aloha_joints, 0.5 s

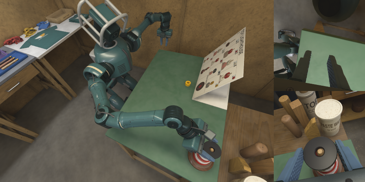R joints 99 43 -76 61 -110 63 20, 720 -357 970, 77 -1 -64, -1 -100 0, 60. L joints 147 88 -118 131 111 -111 -44, 279 351 882, -1 1 -100, 100 0 -1, 32. Torso joints 184. Base. Camera 582 -551 1506, -37 49 -79, 88 46 -13
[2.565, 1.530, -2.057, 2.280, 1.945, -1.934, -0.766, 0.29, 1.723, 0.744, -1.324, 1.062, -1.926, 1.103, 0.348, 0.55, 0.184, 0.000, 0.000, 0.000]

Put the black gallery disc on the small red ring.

[2.565, 1.530, -2.058, 2.280, 1.945, -1.934, -0.766, 0.29, 1.663, 0.777, -1.334, 1.119, -1.951, 1.051, 0.388, 0.49, 0.184, 0.000, 0.000, 0.000]
